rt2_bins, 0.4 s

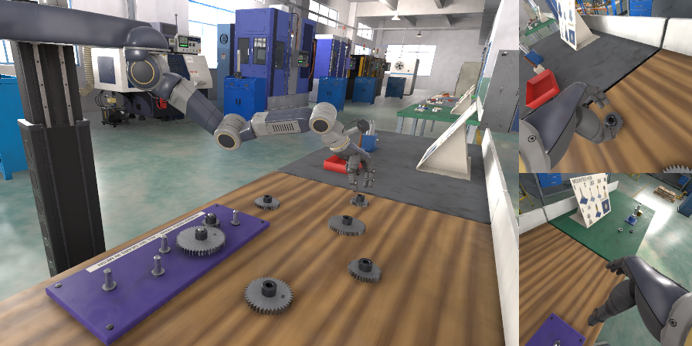R 517 -301 301, 27 20 -94, 34 -93 -10, 96, tips 15 -12 123, 21 106 124, 4 106 125, -13 107 122, -28 104 102. L 634 561 60, 32 -4 -95, -14 -99 0, 48, tips 15 -15 124, 23 -78 125, 6 -78 125, -10 -41 66, -22 -39 59. Base. Camera 973 -281 379, -62 71 -33, 74 67 5

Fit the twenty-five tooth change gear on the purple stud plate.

0 128 128 128 128 128 128 0 128 128 128 128 128 128 128 128 128 128 128 128 128 128 128 128 127 127 128 128 128 135 128 126 128 128 130 128 128 130 128 128 128 128 128 128 128 128 128 128
